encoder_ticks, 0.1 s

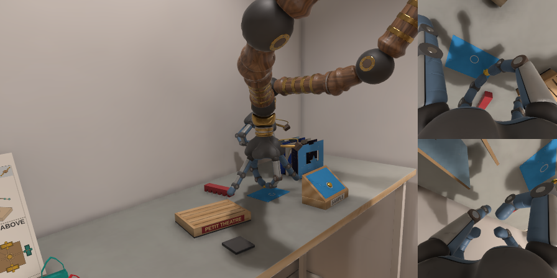R joints -9 29 24 60 11 -84 -98, 774 -200 102, 13 36 -92, 9 92 38, 15, tips 0 0 179, 34 0 132, 0 34 132, -34 0 132. L joints 13 54 -105 65 60 -64 39, 620 -31 41, -1 1 -100, -90 43 2, 11, tips 0 15 163, 135 0 167, 0 -15 163, -137 0 165. Torso joints 644. Base. Camera 91 937 432, 61 -77 -19, -79 -61 -5
1951,2377,2326,2733,2175,1090,939,15,0,0,179,34,0,132,0,34,132,-34,0,132,2191,2658,848,2792,2733,1316,2496,11,0,15,163,135,0,167,0,-15,163,-137,0,165,644,0,0,2048

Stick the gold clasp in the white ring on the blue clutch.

1951,2377,2326,2732,2175,1091,938,16,0,-1,179,34,0,132,0,35,132,-35,0,132,2132,2645,870,2739,2733,1334,2503,8,0,14,161,141,0,162,0,-13,162,-141,0,161,645,0,0,2048
